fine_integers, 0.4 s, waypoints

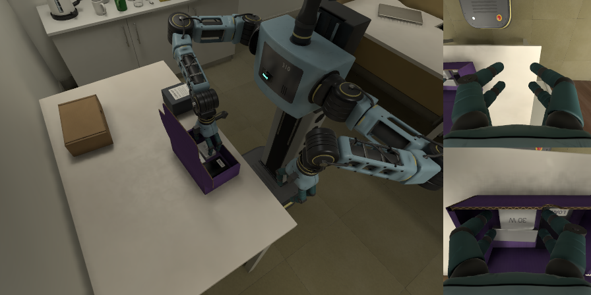R 397 -18 857, 0 0 -100, -7 100 0, 77, tips 19 -47 131, 19 47 131, -19 47 131, -19 -46 131. L 311 335 974, -1 -7 -100, 1 100 -7, 40, tips 18 28 131, 19 -29 131, -19 -29 132, -19 29 131. Base. Camera 680 494 1618, -34 -49 -80, -85 53 3
39735,-1845,85660,-1038,31377,35,7739,1867,-4656,13115,1857,4703,13120,-1857,4710,13137,-1857,-4608,13142,31102,33465,97386,-165,-31315,1061,4031,1838,2779,13123,1857,-2872,13140,-1857,-2898,13154,-1857,2873,13131,0,0,0

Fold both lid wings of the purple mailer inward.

40505,-6207,95259,-472,31465,2335,4974,1867,-3127,13119,1857,3219,13125,-1857,3385,13140,-1857,-3283,13145,37032,23704,100882,1339,-30871,4717,1931,1838,1587,13007,1857,-1507,12970,-1857,-1433,12984,-1857,1508,12961,-3,13,2
